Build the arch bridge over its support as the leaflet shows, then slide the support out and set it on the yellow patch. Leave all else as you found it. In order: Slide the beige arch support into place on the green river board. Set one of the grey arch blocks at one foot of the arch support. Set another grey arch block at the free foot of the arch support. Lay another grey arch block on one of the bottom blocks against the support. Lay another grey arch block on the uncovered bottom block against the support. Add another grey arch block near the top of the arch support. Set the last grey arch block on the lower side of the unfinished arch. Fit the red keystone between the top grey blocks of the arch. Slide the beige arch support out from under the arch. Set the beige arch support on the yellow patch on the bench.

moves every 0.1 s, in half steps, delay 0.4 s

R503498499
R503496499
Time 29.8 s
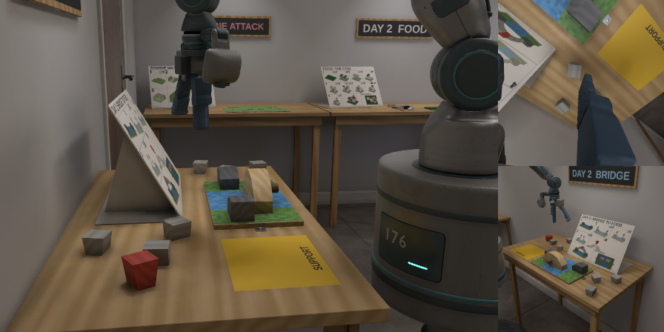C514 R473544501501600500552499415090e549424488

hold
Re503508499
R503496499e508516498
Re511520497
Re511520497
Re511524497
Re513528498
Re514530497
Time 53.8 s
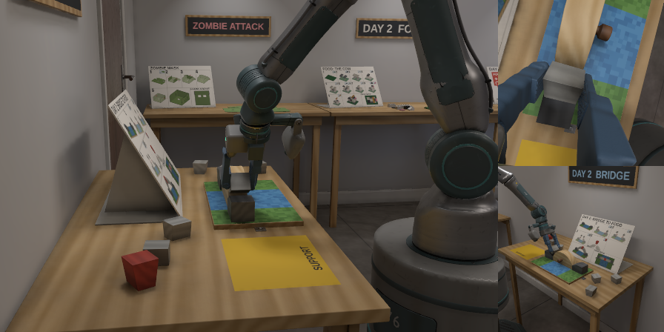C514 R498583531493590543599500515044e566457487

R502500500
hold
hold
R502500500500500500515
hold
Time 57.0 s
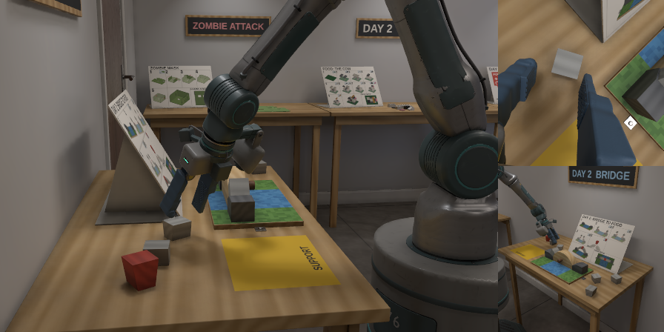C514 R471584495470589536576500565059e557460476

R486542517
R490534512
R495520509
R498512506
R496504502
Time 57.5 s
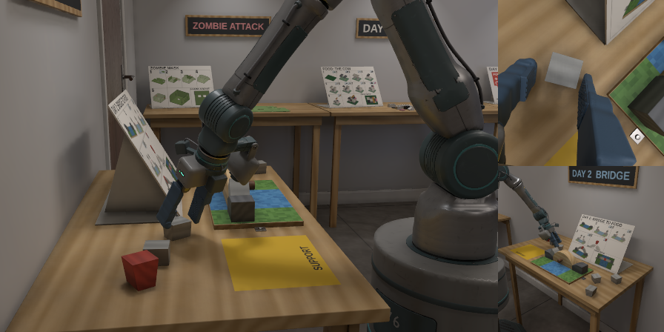C514 R467593499470588536576499564059e548464477

R494500498
hold
hold
R504498498
R504498498500500500477
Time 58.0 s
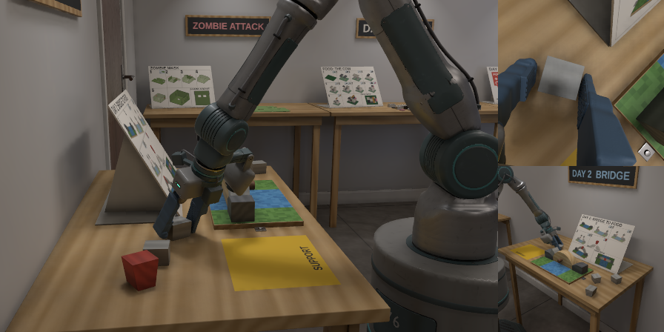C514 R465597501470588536576500564059e545466478

hold
hold
hold
hold
hold
hold
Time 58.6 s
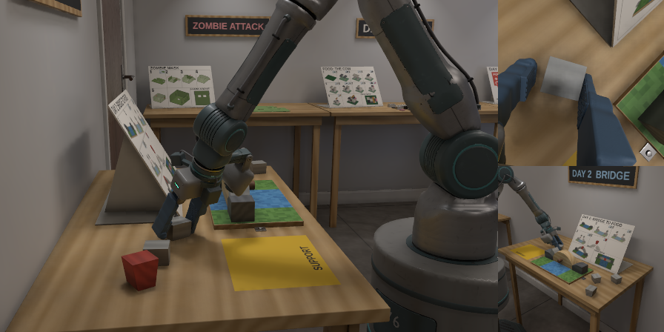C514 R465597500470588536576499564045e545466478

hold
R500484500
R502468501
R505440512499502507500
R508420528495506515500
R512410549493508518500
R515412565491510518500
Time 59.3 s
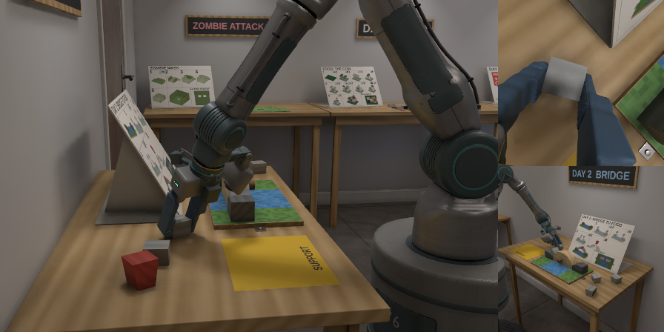C514 R465595500470588536576499564044e546465478

R520420579487510518500
R523428585486510514500
R524440592482512510500
R526448597478512506500
R530458600473512500500
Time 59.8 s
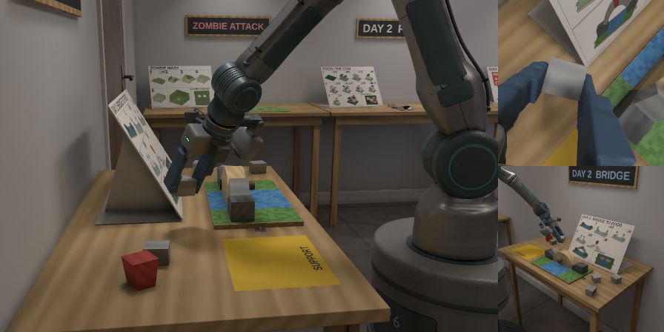C514 R468574514460586532580516558044e566457483

R531466600469512495500
R529478600468512488500
R531486601465512484500
R533496600461512479500
R535506599459512473500
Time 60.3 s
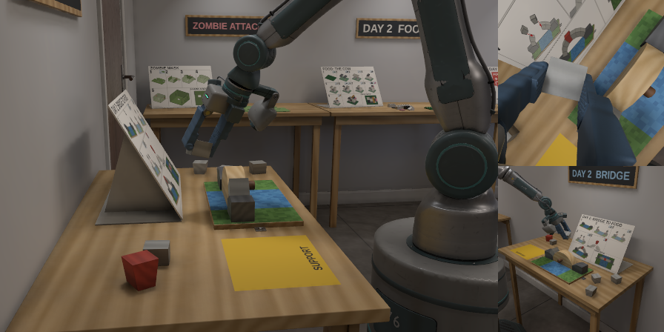C514 R475562539460590516585530544044e573455491

R537518599460510468500
R535528595458510466500
R534538583460508465500
R531546570466508466500
R526550545472506471500
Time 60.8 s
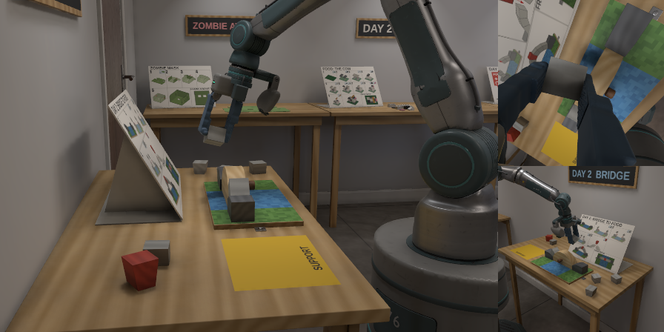C514 R483562565480597486594523525044e560465514

R517548524478504477500
R511536506486500485500
R507522497493500493500
R503508494
R502500498
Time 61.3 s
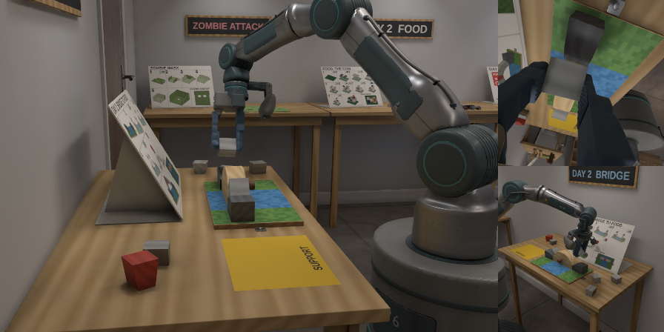C514 R489574581504591458599503515044e546489539

hold
R502498500
R502500498
R504508488
R505518479
R508524473
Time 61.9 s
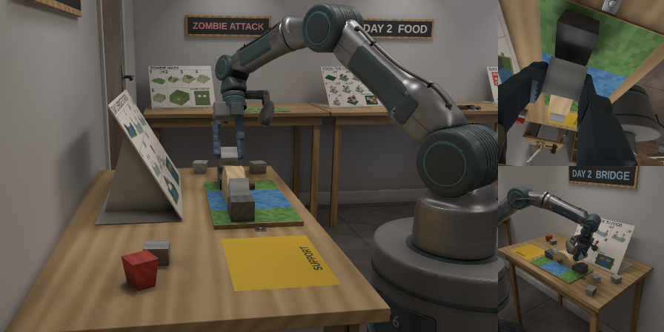C514 R490577581507589456599500515044e545492541

R508522475
R506518485
R503512492
R502508498
R503506496
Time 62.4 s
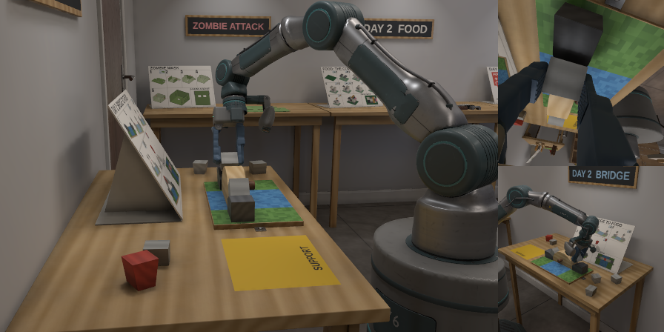C514 R490582577507589456599500515044e545490539

hold
R502500498
hold
hold
R502500500500500502515
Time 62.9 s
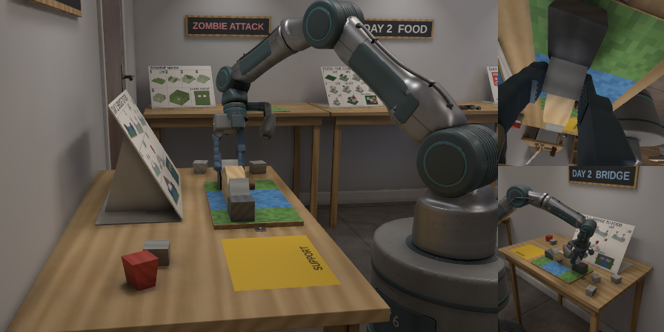C514 R491585575507589456599500515044e544490538

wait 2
R502498498
R504496499
R508496499
R508490503
R505478509
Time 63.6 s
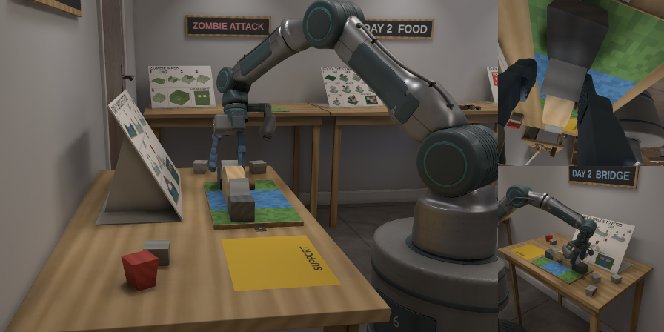C514 R490585576506589456599500515059e545490539

R498456512504502503500
R492432511511502510500
R482424485521504519500
R473438441532506529500
R469458406537508534500
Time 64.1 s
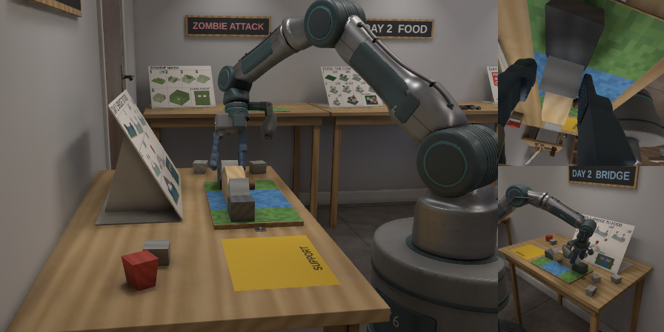C514 R491583577506590456599501515059e546489538

R467472393537508535500
R469484393535508532500
R471490394532508527500
R472494391527508524500
R471498389522506519500
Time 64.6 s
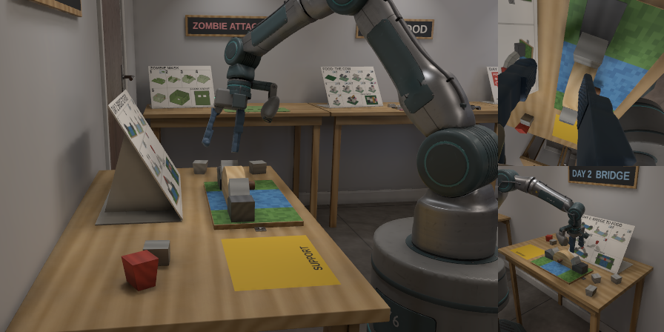C514 R485569564483596479597519512059e559466514

R473502388516504514500
R474506389511504509500
R475510387506502503500
R476514385500502496500
R478518384495502490500
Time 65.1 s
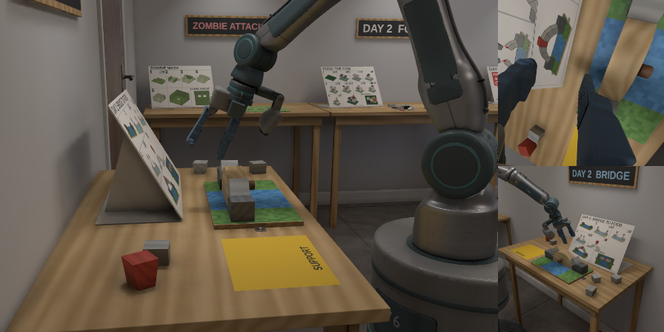C514 R477568536463593505592536513059e571456492

R482524384489500483500
R481528386484500477500
R482532386480500472500
R482532388479500470500
R485534392477498470500
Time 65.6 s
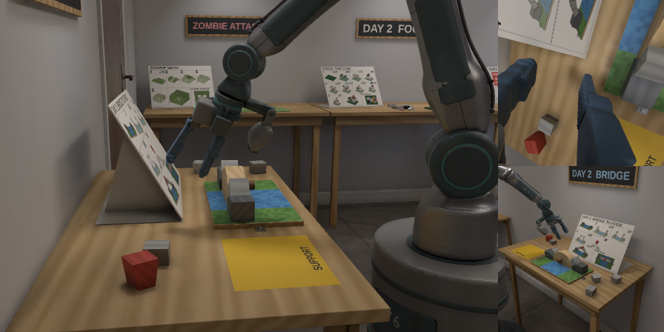C514 R470572506465593509593534512059e567456484

R488530407476498472500
R489524423478498476500
R493514443482500482500
R495508463487500489500
R500502480493500493500
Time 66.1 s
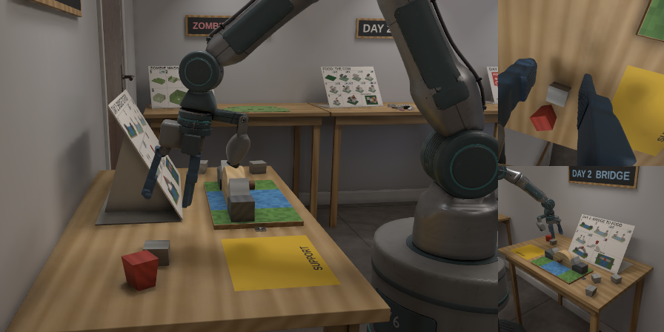C514 R465581478490599493599511508059e549464480

hold
hold
hold
R502508498
R502522496
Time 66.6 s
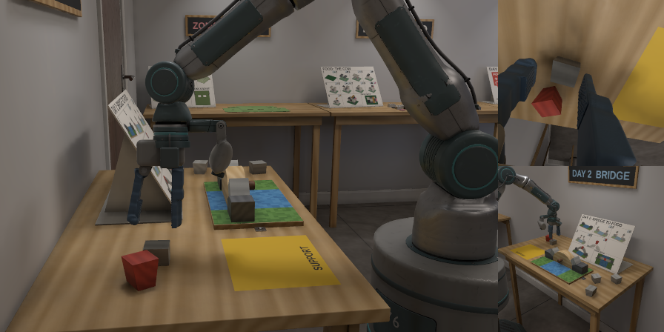C514 R463584466502598483600499508059e541468478

R503538492
R503548490
R503546490
R503538492
R502524494
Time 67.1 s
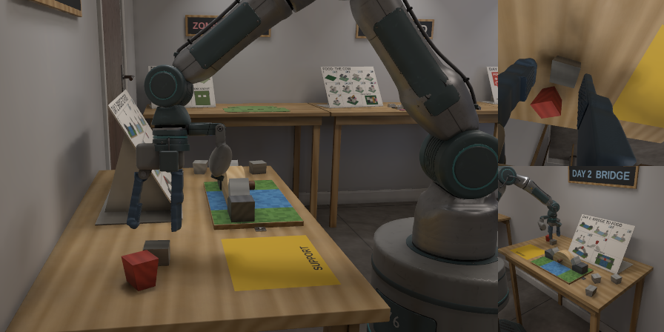C514 R463587466502598482600499508059e539470478

R502514496
R500506498
R496502500
hold
hold
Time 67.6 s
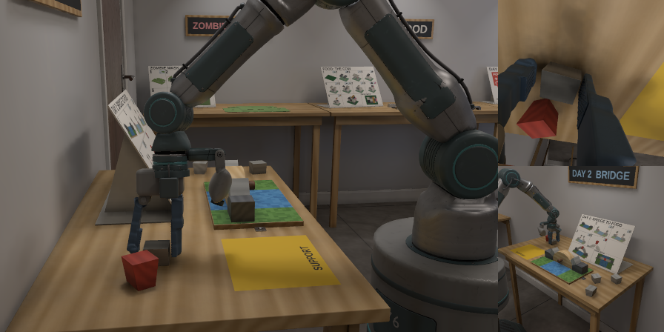C514 R463598464502598482600499508059e535473477

hold
R502498498500500502477
hold
R502496500500500500500
R502496500
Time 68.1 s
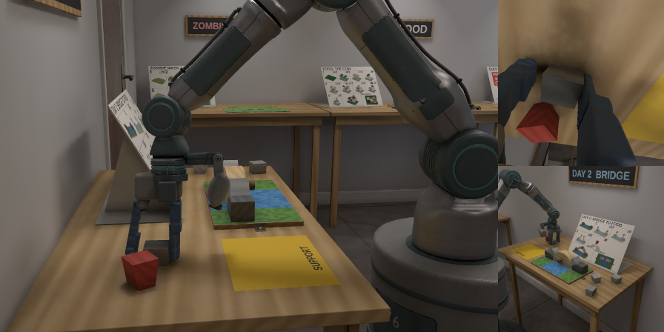C514 R463599464502598482600499508059e534474477

hold
hold
hold
hold
R502484500
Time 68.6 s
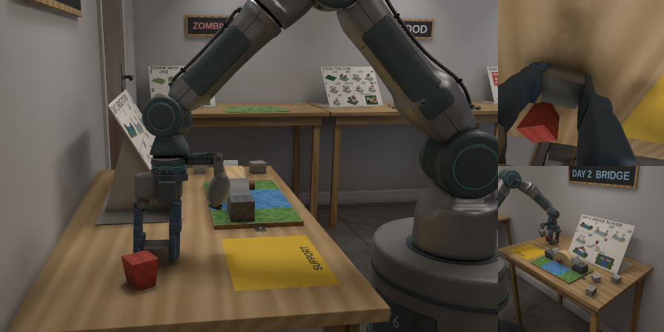C514 R462599464502598482600499508044e534474477

R504468502500500502500
R505440510503500514500
R510420523506502529500
R516406542511502537500
R525408559514502540500
R529416571516500538500
R534424580517500532500
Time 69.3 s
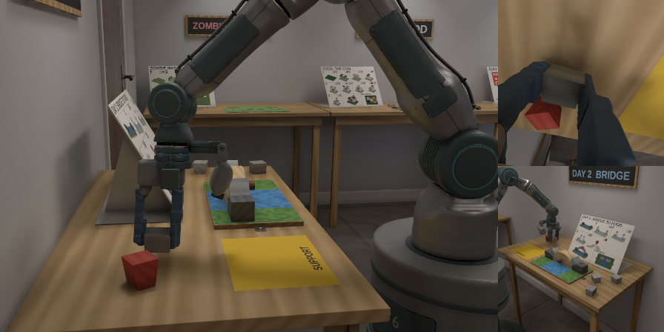C514 R463588466492598484599509507044e544466478

R539434585519502524500
R542442591522502519500
R546454596525502511500
R550462600526504501500
R552474602527506493500
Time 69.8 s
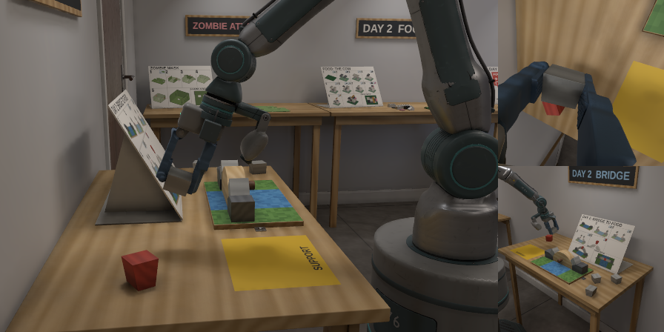C514 R471568485462592497592538510044e573454481

R554482606528506485500
R556494608528506476500
R559504606529506470500
R555518598527508468500
R549530586525508468500
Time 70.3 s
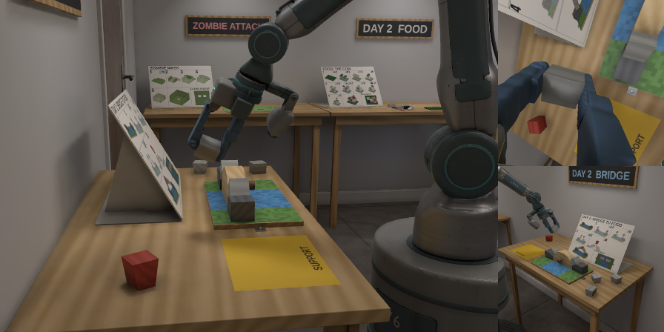C514 R483559511462591518592536516044e587452481

R537538563521506472500
R525542539517504476500
R516534518510504485500
R507522505505502493500
R504510499
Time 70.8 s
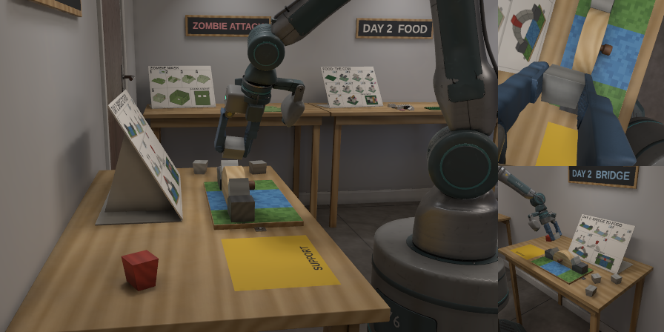C514 R495565533486591539598508517044e580453484

hold
hold
hold
R503510507498502502500
R502524514
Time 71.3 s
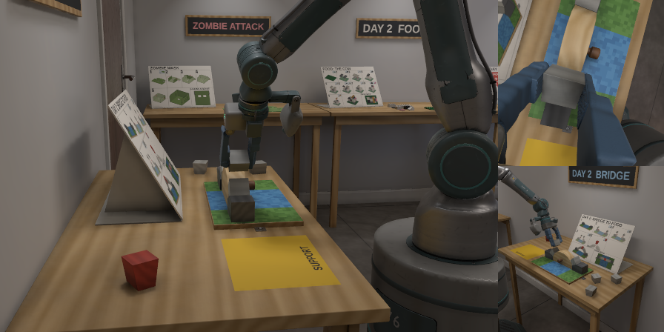C514 R497571536494590543599500515044e573454486

R500532516
R500530512500500502500
R501522506
R504514501
R502508498
